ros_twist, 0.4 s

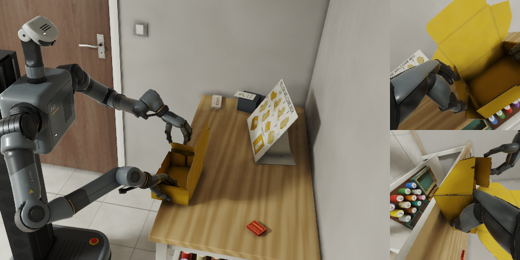R 574 -83 807, 67 -11 -74, 21 98 4, 7, tips 16 38 123, 25 61 123, 6 62 124, -14 63 121. L 569 168 913, 23 -10 -97, -95 19 -24, 56, tips 17 -4 124, 26 -76 125, 6 -77 125, -15 -76 121. Base. Camera 753 -1262 1870, -7 85 -53, 99 12 6

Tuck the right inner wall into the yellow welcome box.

right_twist: {linear: {x: 0.000, y: 0.000, z: 0.000}, angular: {x: 0.00, y: 0.00, z: 0.00}}
right_gripper: {position: 0.000}
right_thumb: {thumb_x: 0.000, thumb_y: 0.000, thumb_z: 0.000}
right_index: {index_x: 0.000, index_y: 0.000, index_z: 0.000}
right_middle: {middle_x: 0.000, middle_y: 0.000, middle_z: 0.000}
right_ring: {ring_x: 0.000, ring_y: 0.000, ring_z: 0.000}
left_twist: {linear: {x: 0.044, y: 0.091, z: 0.047}, angular: {x: 0.09, y: 0.04, z: -1.06}}
left_gripper: {position: 0.016}
left_thumb: {thumb_x: -0.003, thumb_y: -0.008, thumb_z: 0.000}
left_index: {index_x: -0.001, index_y: 0.003, index_z: 0.003}
left_middle: {middle_x: 0.000, middle_y: 0.013, middle_z: 0.003}
left_ring: {ring_x: 0.000, ring_y: 0.005, ring_z: 0.000}
cmd_vel: {linear: {x: 0.000, y: 0.000}, angular: {z: 0.000}}
